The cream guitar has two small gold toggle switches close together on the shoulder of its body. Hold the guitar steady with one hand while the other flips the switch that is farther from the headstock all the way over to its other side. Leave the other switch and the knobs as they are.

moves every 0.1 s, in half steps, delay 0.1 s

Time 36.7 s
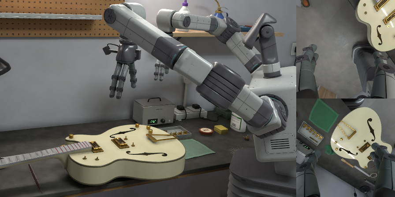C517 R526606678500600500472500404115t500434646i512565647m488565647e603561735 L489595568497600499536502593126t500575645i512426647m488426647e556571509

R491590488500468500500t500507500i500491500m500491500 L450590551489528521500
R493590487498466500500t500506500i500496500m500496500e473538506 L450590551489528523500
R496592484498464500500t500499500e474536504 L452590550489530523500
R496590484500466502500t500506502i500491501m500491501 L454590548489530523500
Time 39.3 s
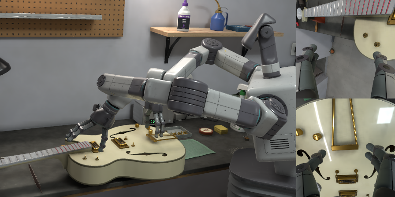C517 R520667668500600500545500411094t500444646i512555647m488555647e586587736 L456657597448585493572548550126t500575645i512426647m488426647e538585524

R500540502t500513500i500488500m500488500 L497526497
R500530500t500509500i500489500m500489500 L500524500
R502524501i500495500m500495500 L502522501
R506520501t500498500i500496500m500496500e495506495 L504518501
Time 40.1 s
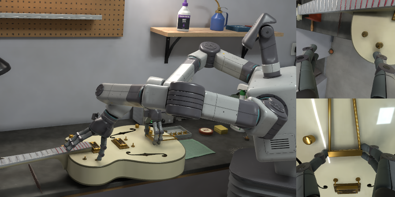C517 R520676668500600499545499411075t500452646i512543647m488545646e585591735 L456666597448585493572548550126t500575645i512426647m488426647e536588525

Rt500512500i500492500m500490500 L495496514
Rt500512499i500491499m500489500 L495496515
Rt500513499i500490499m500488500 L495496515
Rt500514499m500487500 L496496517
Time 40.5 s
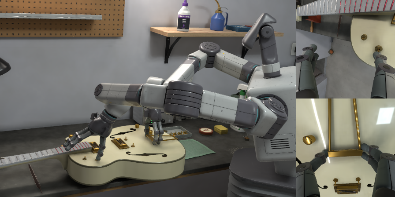C517 R520676668500600499545499411074t500452646i512543646m488544646e585592735 L454666599448585493572548549126t500575646i512426647m488426647e535588528

L494496518
Rt500516499i500490500m500486500 L495498514
Rt500517498i500489499m500485499 L498496509
hold
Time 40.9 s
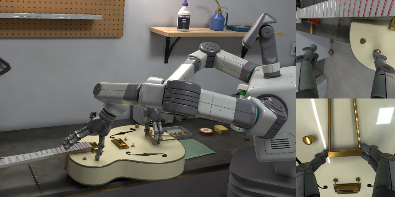C517 R519676668500600499545499411074t500452645i512542646m488544646e585592735 L453666601448585493573548549126t500575646i512426647m488426647e534588530

Rt500519498i500487499m500484499
Rt500520498m500483499
Rt500515499i500490499m500487499
Rt500505500i500497500m500496500 L504492499
R502500501t500499500i500501500m500501500 L505484495t500501500
R502496501t500498500i500502500m500501500 L507468494
R502488501t500498500i500502500m500502500 L507450494
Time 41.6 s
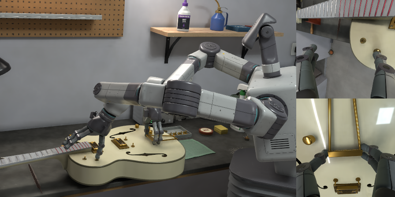C517 R519676668500600499545499411075t500452645i512543646m488544646e585592736 L453665601448585493572548549126t500575646i512426647m488426647e534588529

R504464501t500498500i500502500m500502500 L511434495t500499500
R504438501t500495500i500507500m500506500 L519422495
R513414503t500490500i500513500m500511500e515464505 L532416495e519472483
R528404504t500486500i500517500m500515500e523458509 L541416492e523468482
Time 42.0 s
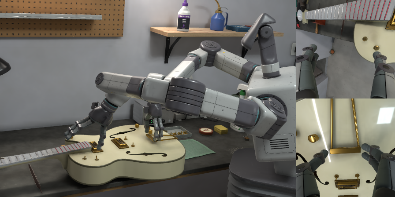C517 R519670668500600500545500411081t500449645i512546646m488548646e586589736 L455654600448585493572548550126t500575646i512426647m488426647e537584526

R543400506t500482500i500518500m500517500e533458519 L551420488
R553408508t500484500i500518500m500514501e538464522 L555430487e514486489
R558420509m500511501e538468522 L553442488e521488477
R553440508t500495500m500507500e533476519 L545456490e516492482
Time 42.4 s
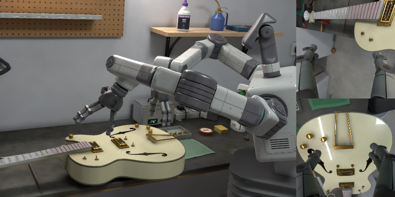C517 R527651669500600500545500411121t500429646i512567647m488567646e593580740 L465638597448585493572549550126t500575646i512426647m488426647e543579520

R534468504t500499500 L529476493
hold
Rm500501500
hold
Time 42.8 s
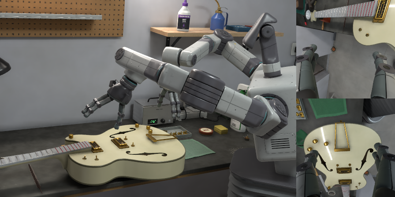C517 R534643670500600500545500411126t500425645i512574647m488573647e598576742 L471632596448585493572548550126t500575646i512426647m488426647e546578517

hold
R504496501
R504496501
L502496501
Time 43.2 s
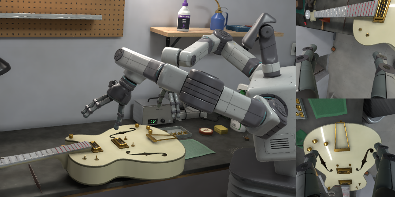C517 R534643670500600500545500411126t500425645i512574647m488574647e598576742 L470632596448585493572548550126t500575646i512426647m488426647e546578517

hold
hold
hold
hold
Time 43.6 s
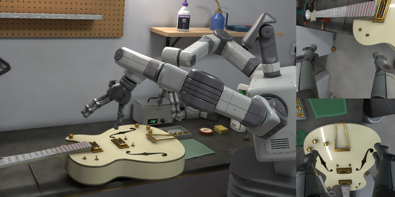C517 R534643670500600500545500411126t500425645i512574647m488574647e598576742 L470632596448585493572548550126t500575646i512426647m488426647e546577517

hold
hold
hold
hold
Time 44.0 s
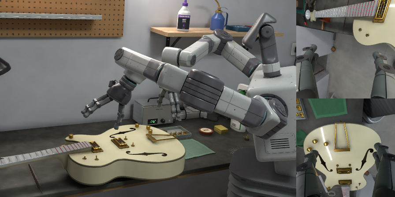C517 R534643670500600500545500411126t500425645i512574647m488574647e598576742 L470632596448585493572548550126t500575646i512426647m488426647e546577517

done
